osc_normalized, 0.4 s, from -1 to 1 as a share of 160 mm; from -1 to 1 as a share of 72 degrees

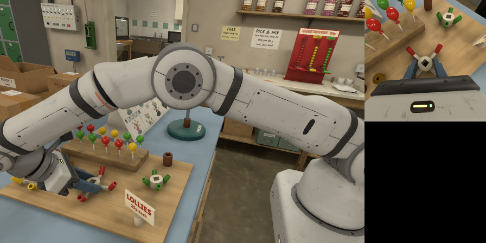R 644 118 27, -39 -59 -71, -83 56 0, 43. Base. Camera 322 466 421, 23 -88 -42, -95 -29 8

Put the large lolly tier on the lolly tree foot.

[0.001, 0.000, -0.001, 0.000, 0.000, 0.000, 1.00, 0.000, 0.000, 0.000]
